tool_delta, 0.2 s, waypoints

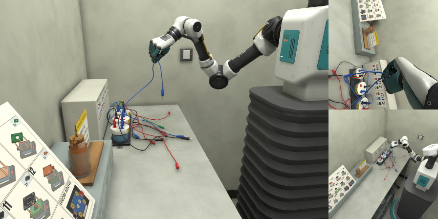R -45 153 1081, -43 89 12, -58 -17 -80, 0, tips 20 59 92, 20 50 108, 6 45 62, -10 43 55, -23 42 50. Base. Camera 512, 0 33 95, 100 0 0

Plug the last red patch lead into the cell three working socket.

R577551500493517475500t500497510i502490493m500500500r500500500l501500501 B500500500
